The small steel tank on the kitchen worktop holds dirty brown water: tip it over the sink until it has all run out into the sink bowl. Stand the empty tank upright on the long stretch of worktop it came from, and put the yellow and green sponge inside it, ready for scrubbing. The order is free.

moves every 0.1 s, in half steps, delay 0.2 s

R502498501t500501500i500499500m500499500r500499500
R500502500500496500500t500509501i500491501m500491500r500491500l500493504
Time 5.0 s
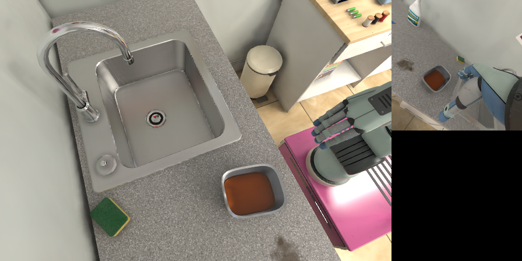C567 R573600293500600500407500464081t513490603i518589604m503590605r489590602l476588586e689591332

R496508499498492501500i500487501m500488500r500488500l500491504
R488516497495484503500t500507501i500494501m500489500r500489500l501491504
R484522499494474505500t500506500i500496500m500495500r500495500l500498501
R476530497491464508500t500505501m500499500r500498500l500498501
R471538498489456509500t501518500i500490500m500497500
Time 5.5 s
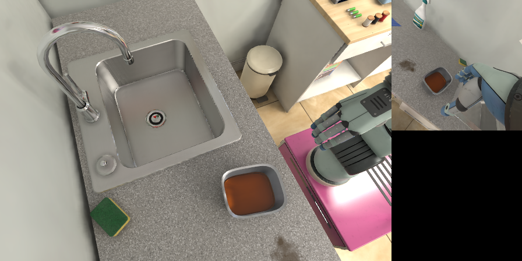C567 R570604292498600497412497452065t513500605i518578606m503577605r490577602l477579590e687591336

R467544499489452507500t500505500i500499500m500498500
R465546498489450507500t501517498i500493500m500494499
R466544496489452509500t499492500i500504500m500501500
R466544496489452509500t499491500m500502500
R466546496489450509500
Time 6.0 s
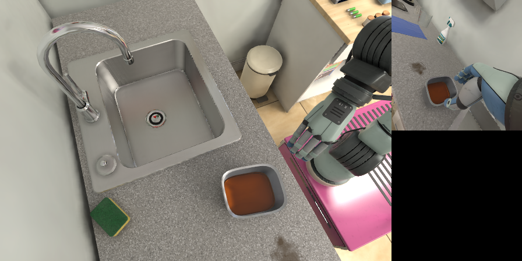C567 R560615291494599485442485420045t513514605i518571606m503573605r490577602l477577591e675591348

R466544496489450509500
R465544498489450509500e417498519
R465544498489450509500
R468542497489452507500
R470540495491458508500e421496485
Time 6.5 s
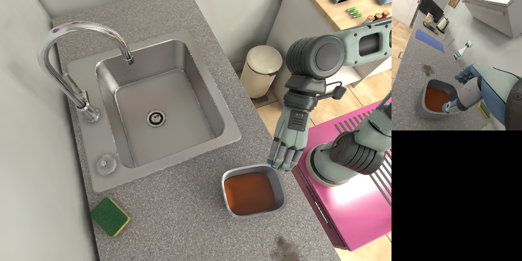C567 R550628290496596473486472405060t512503605i518576606m503576605r490577602l477577591e654590354

R471536498491460508500e423500492
R473534498491460508500e418514515
R471534500491460508500e408528542
R473532498492462506500e408538550
R476530497492466506500e415540546
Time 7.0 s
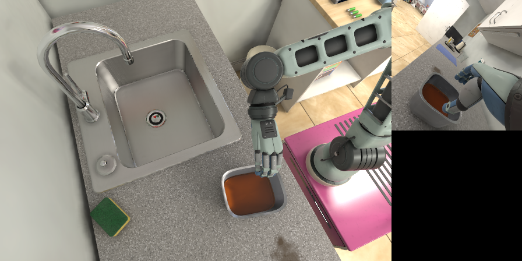C567 R542639290502593464526465410060t512503605i518576606m503576605r490577602l477577591e631593357

R482524497494474505500
R488516499497482503500
R494506498498490501500
hold
hold
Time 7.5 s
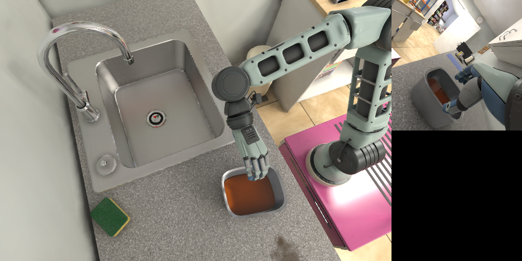C567 R537645289507592461546462420060t512503605i518576606m503576605r490577602l477577591e615600366

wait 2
R505498497
R505496497
hold
R504496499
hold
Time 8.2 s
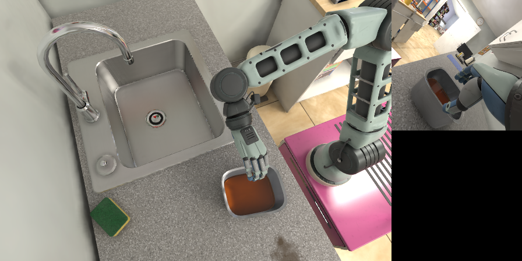C567 R537645289507592460546462420060t512503605i518576606m503576605r490577602l477577591e616600366

hold
R504514499t501504499i500496499m500494500r500494500l500492501
R505532497t501510499i500490499m500488500r500488500l500486501
R505546497502502501500t500511500i500489500m500488500r500488500l500487500e496506507
R505556497t500512500i500487500m500488500r500488500l500489500e494506507
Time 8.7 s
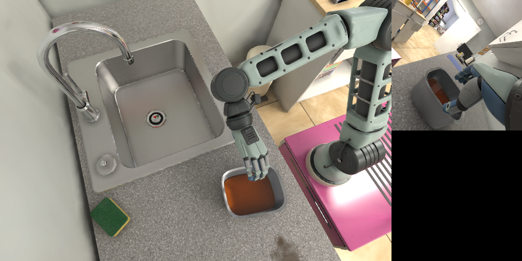C567 R538647289507592460546462420054t512506604i518573605m503572605r490573602l477572592e615601367

R504558499t500511500i500489500l500495500e488510511
R504554501t500508500i500495500m500495500r500495500l500496500e485514514
R502546499t500503500i500496500m500496500r500496500e488512513
R502536499t500499500i500499500m500499500e489510509
R502520499t501508498i500494499m500497499e494506505
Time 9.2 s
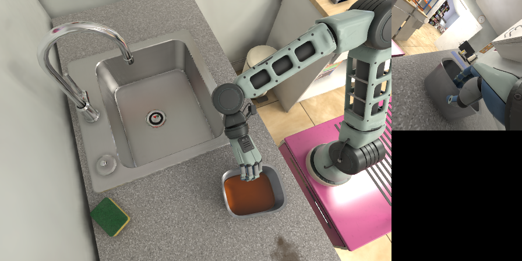C567 R538662289507592461545462419024t513521604i518558605m503558605r490558602l476558592e612604370

Rt500502500i500499500m500499500e499502502
Rt501509498i500496499m500497499
Rt499497501i500501501m500501501
Rt499501501i500498501m500497501r500495500l500495500
Rt499501501i500497500m500496500
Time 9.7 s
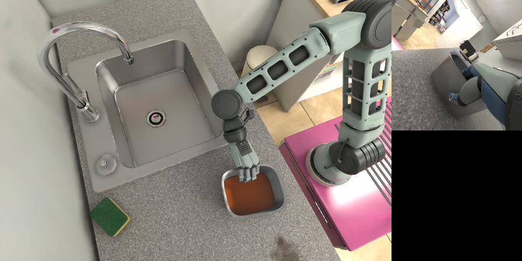C567 R538666289507592461545462419014t513527603i518553605m503555605r490556602l476558592e611605370

Ri500494500m500494500r500494500l501494500
Rt500505500i500494500m500494500r500494500l501494500
Rt500504500i500495500m500495500r500494500l500495500
Rt500504500i500495500m500494500r500494500l500495500
Rt500499500i500499500m500494500r500495500l500495500
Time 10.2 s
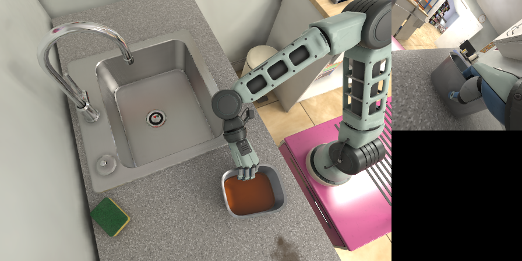C567 R538666289507592461545462419005t513529605i518548606m503547606r489547602l477549592e611605370

Rt501508497i500495498m500499499r500495500l500495500
Rt503523490i499488494m500497497
Rt505534481i499482491m501494495
Rt505534480i498482491
Rt504532481i499481490m500493496
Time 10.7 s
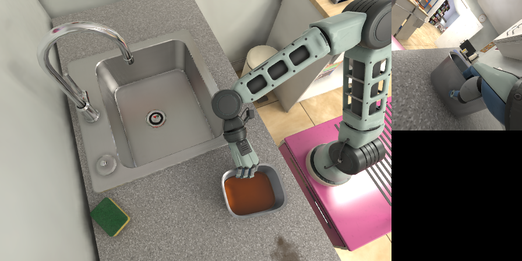C567 R538666289507592461545463419000t513533603i517545605m504543604r489541603l476543592e611605370

R502494499t502525487i500484493m500495497r501496498l501499500
R502484499t501521490i499486494l501498499
R502470501t502523488i500485493
R502454501t502527485i499484492m500494497l501498499e515490492
R502442499t503531482i498483491m500494496r501496498e516486488
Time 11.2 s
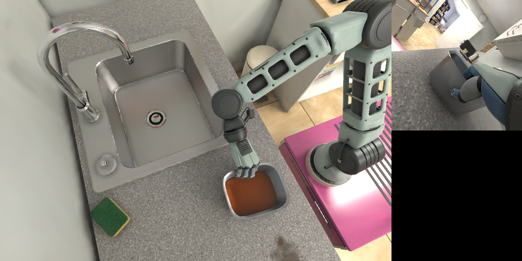C567 R538664289507592462545463419000t514533604i518544605m504543604r490540602l477543592e612604370

R502448499t503532481i500482491m500493496e514488489
R502462499496500499500e508494494
R502478499r500496497e504498499
Re501500502
hold
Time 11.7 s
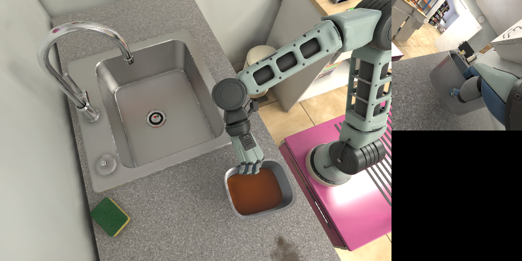C567 R538654289507592461545462419000t514533603i517544605m505542604r490540602l477542592e615601367

hold
R502496507498504499500
R499494516498510499500
R496494528498518499500
R496494536498524499500
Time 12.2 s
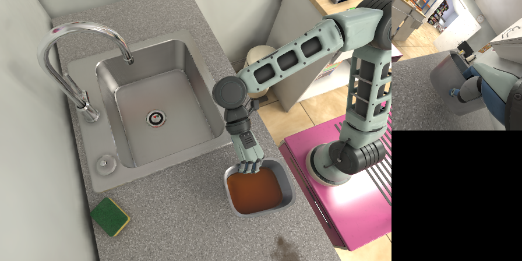C567 R538653290506592461542462418000t514533603i517544605m505542604r489540601l477542592e617601367

R492494550497532497500t501531482
R489492559497538497500e558482494
R489492564499542498500e563478483
R490492562499542498500
R489492566498544499500
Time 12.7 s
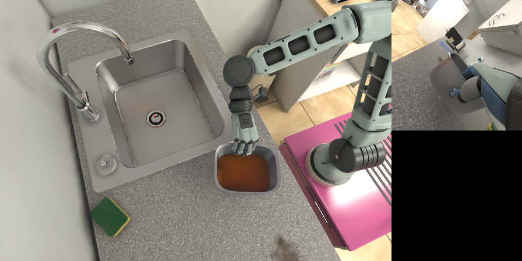C567 R535653304495592460514461409000t514533603i517544605m505542604r489540601l477542591e630597366

R488492567499544498500
R484490568497542495500e539484474
R479486571497540491500e523488478
R469476568491530481500e492504506
R462466566484518470500
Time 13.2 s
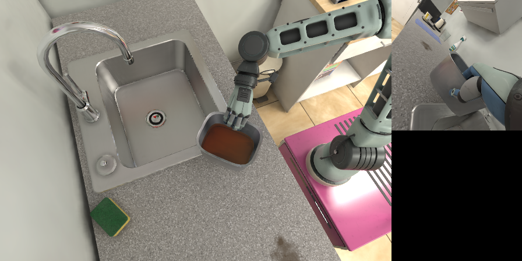C567 R530652323485592464475461411000t514533603i517544605m505542604r489540601l477542591e642593360

R458464558481508465500t501531482m499492495r501497499l500499500
R458466550481502465500
R463468541481500465500
R470472531481500467500m501494497e440534534
R474474524480500469500
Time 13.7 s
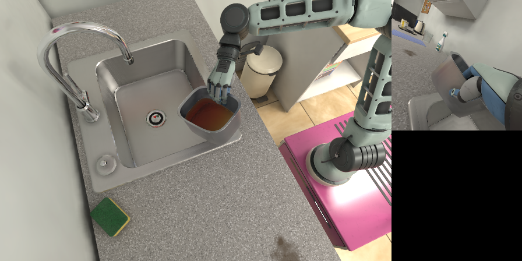C567 R520644338511586450455460421000t514534603i516545605m503541603r490538601l477541591e627601373

R478474518482500470500t500531482i499481490m501495497r501500500
R483478516482500470500r500499500
R485480510482500470500
R485482510482500470500
R487484509482500470500t498530482i498481490r500501500
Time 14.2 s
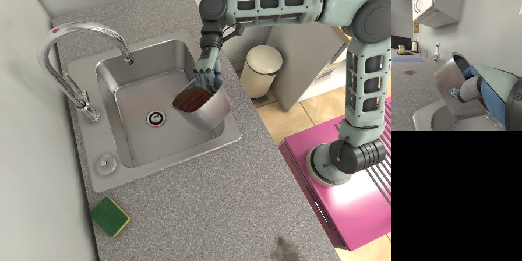C567 R514638343535569437442463428000t515534603i518545605m503541603r490537601l477541591e614610380

R485488508482500470500e465526513
R483490509482500470500
R481492509480500469500t497529483i499479489m501497498r500499500
R480496511481500467500i499477488r500498499
R480498513482500468500
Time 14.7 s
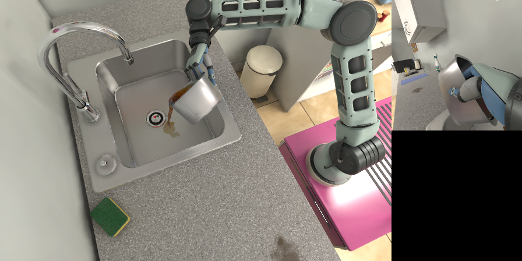C567 R509635346552544427432470433000t515535603i516547606m504540602r490538601l477541591e605618384

R478498512482498470500t496529483i498478489m500496498r500501500
R475500513482500470500
R475500513482500468500e474544524
R477500514482500468500i498479489r500499500e476544524
R475500513481500467500
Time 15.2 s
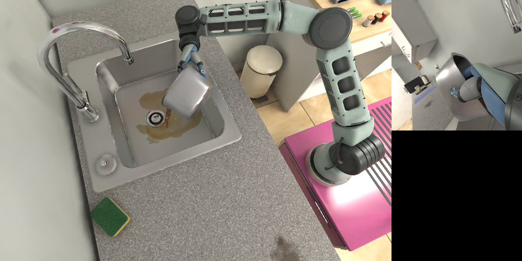C567 R503635349562513422424482437000t515535603i518547606m504541603r490537600l477541591e597628389

R473498513481500467500
R473498515482500468500t496528484i499477488r500501501
R473498515482500468500
R475498513482500470500
R478498512483500472500
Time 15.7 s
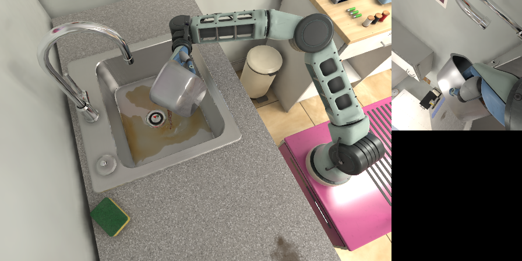C567 R495634354561480423421496439000t515535603i517547606m504541603r490537601l477541591e591637393

R483496509488500476500
R488496507491500483500t495528483m500495497r500501500
R493496504493500489500e496502499
hold
Rr500499499
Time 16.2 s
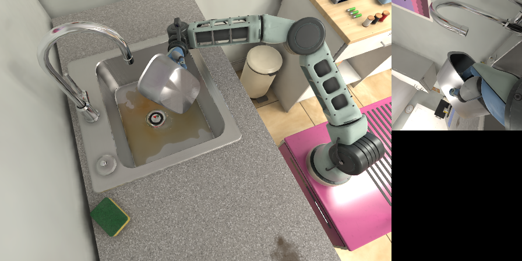C567 R489634357555460426421505439000t514535603i517546606m504542603r490538601l477541591e589640394

R502496499500500500500
hold
hold
hold
hold
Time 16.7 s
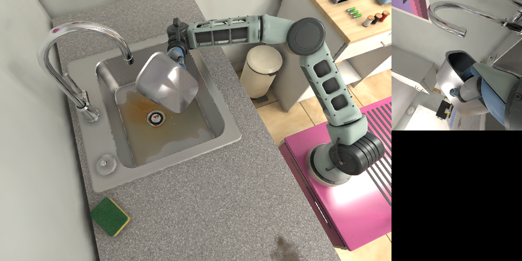C567 R489634357555460426421506439000t513535603i517546606m504542603r490538601l477541591e588640394

hold
hold
R510496495502500507500
R515496492508500515500
R525496487513500525500
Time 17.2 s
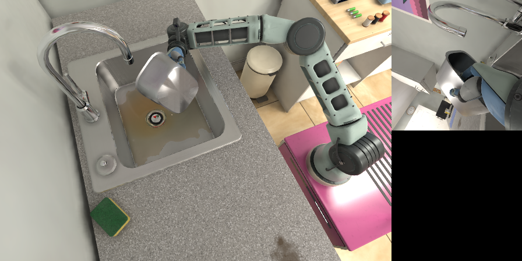C567 R490634356555462426421505439000t513535603i517546606m504542603r490538601l477541591e589640394

R534496483517500534500
R542494479522500544500t496527484r501498499
R544494478525500549500e527460487
R547492476526500552500
R547490476526500552500
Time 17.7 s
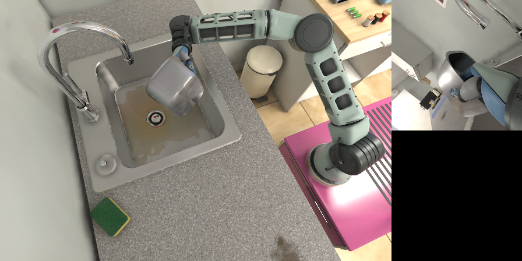C567 R499635352562496422422489438000t513535603i517546606m504542603r490537601l477541591e594633392

R544492478525500551500
R540494478525500551500e543452481
R540496478526500552500
R540500478526500552500
R540506476527500550500
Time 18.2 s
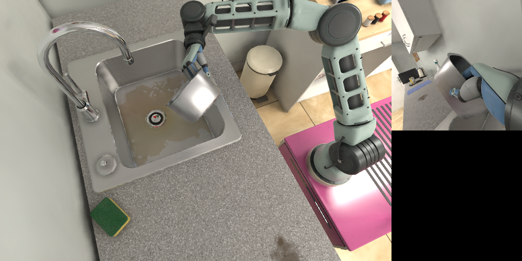C567 R509635345552544427432470433000t513535603i517546606m504542603r490538601l477541591e605620387

R543510469527500550500
R545516461525498551500e568448466
R545520455523494550500
R547520435517480549500
R543520419508466542500e519488491
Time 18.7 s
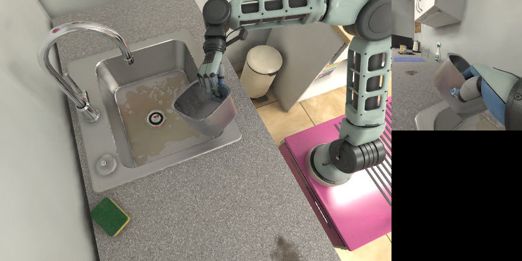C567 R520641337523579444451460423000t513535603i517546606m504542603r490538601l477541591e623606379

R542522408504458537500e497500497
R542520402502454534500e480506503
R539518403501452532500e472510502
R540518401501452532500t496527484m500493496r501496497e465510498
R539520403501454532500e462510495
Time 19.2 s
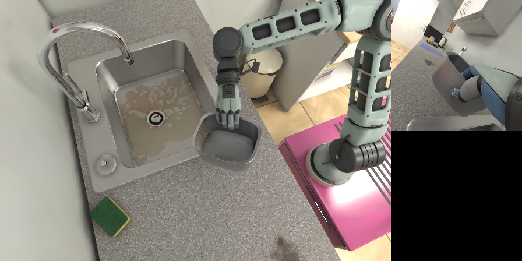C567 R530648312513588455499455411000t513535603i517546605m504543604r490539602l477541591e622606378

R539522405502454530500e459510492
R532532422501462525500e460510494
R526544441501472519500
R515542469499484510500
R506538487
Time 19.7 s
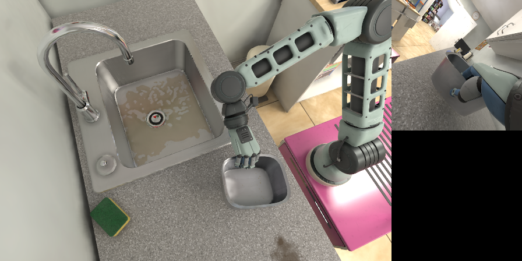C567 R538657290507592461542462418000t513535603i517545605m504543604r491540601l477541592e612608376

R502532499
R502524501
R502512501
hold
hold
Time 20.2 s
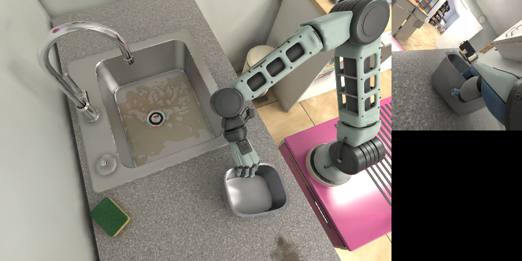C567 R538666289507592460545462419000t513534603i517545605m504543604r491540601l477541592e609611379

hold
R502500499t497514494i500489495m500497498r500498499
R502502499t500501500i500499500m500499500r500499500
Rt500499500i500502500m500501500r500502500l500502500
Rt499498500i499503500m500503500r500503500
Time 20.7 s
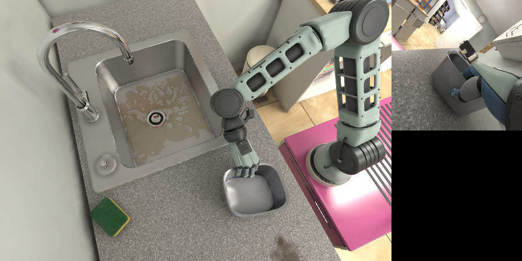C567 R538666289507592460545462419000t513533604i518546605m504543604r491540601l477541592e609612379

Rt499497500i500504500m500504500r500504500l500504500
Rt499493500i500508500m500509501r500508500l500511500
Rt499483500i500516499m500515501r500516501l500520500
Rt500477500i500521499m500523501r500525501l499523501
Rt500474500i500525500m500525501r499529501l499526498
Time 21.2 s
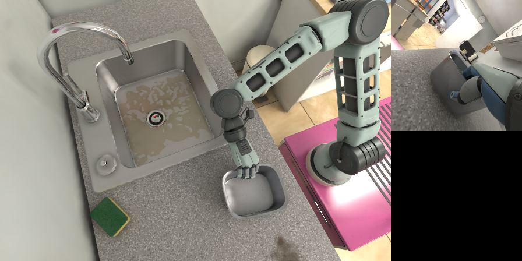C567 R538666289507592460545462419018t513524604i518556605m504553605r491550602l477553592e609612379

R502494499t500475499i500524500m500527500r499526501l499522496
R502482499t500482499m500520500r499519499l501516494e507488490
R502466499i500508498r500511499l501510495e513484485
R502442499502500501500t500496499i500503499r500507499
R499424498502502501500l500502499
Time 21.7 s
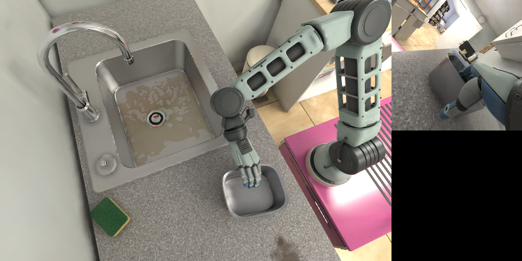C567 R538662289507592460545462420081t512490604i518587605m504588606r489587603l477585587e610610377

R480424490502510499500
R453434482505520497500
R418458467507532496500e470482447
R392482457510542495500e451488440
R380494454511546493500e443494437
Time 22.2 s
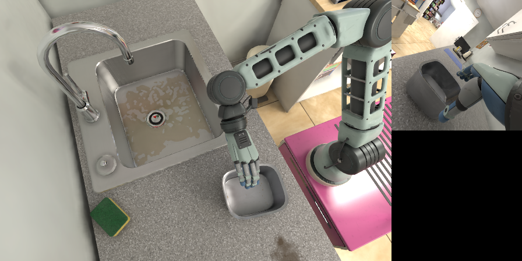C567 R527646285503593464532465412081t512489603i518589604m504589606r490590602l477588586e609605368

R372496454512550493500e438498434
R374498454512550495500e441502432
R372500452512552495500e438508429
R374506452512550495500e434514426
R376514455512550495500
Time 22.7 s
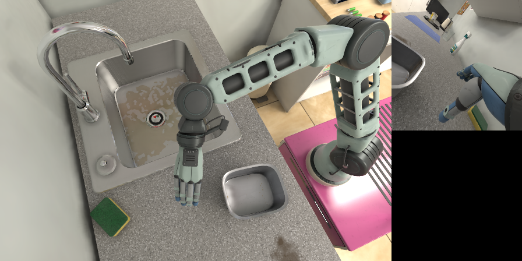C567 R492645274496597474487474404081t512489603i518589604m504589606r490590602l477587586e591605350

R378520455514548496500e423538436
R380524456513548498500e414554445
R394524462509542497500e421558451
R412522466507534498500e429558452
R437516475506526500500e447548461
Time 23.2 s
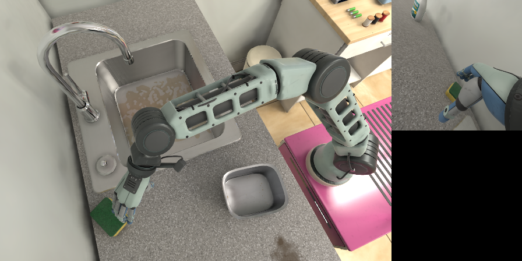C567 R459651263494599488446486417081t512489603i518589604m504589606r490590602l477587586e570617334

R459510484504518499500e464534473
R481504492e482518484
R494502498502502501500e493506494
Re498502499
R502498499
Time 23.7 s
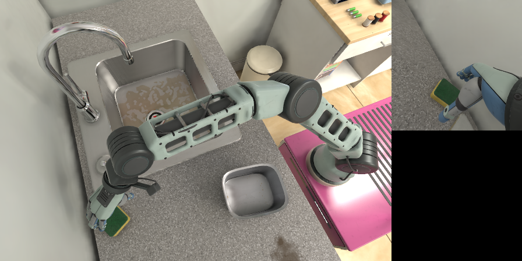C567 R449653260493599492435490424081t512489603i518589604m504589606r490590602l477587586e561624327

hold
hold
R497508495e491512503
R490522491e482522505
R484540485500502500500e477528500
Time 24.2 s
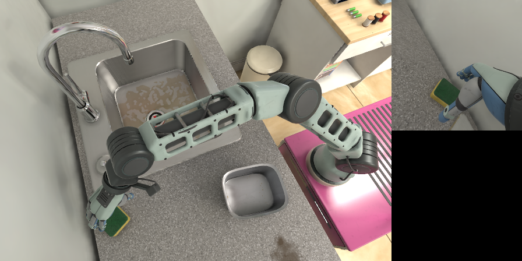C567 R448654259493599492435490424081t512489603i518589604m504589606r490590602l477587586e560625328

R480548482e477526493
R486552485
R492548491
R497540497
R501528498
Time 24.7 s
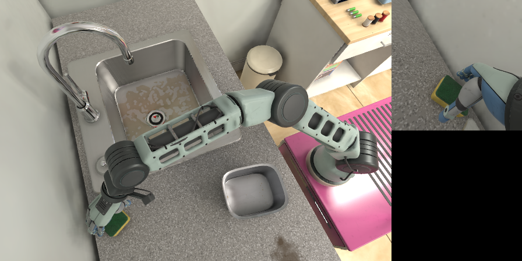C567 R444666256494599492435490425081t512489603i518589604m504589606r490590602l477587586e556631327

R502514499
hold
R502498501500502500500
hold
hold
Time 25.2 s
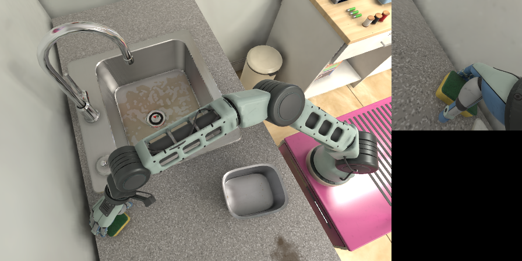C567 R444672256493599492434490425081t512489603i518589604m504589606r490590602l477587586e555632329

Rt500509501i500496501m500496499r500496500l500498501
Rt500517501i500488501m500488499r500488500l500492504
Ri500488501l500492504
Rt500513500i500491499m500487500r500489500
Rt500512500i500491499m500487500r500489500l500492503
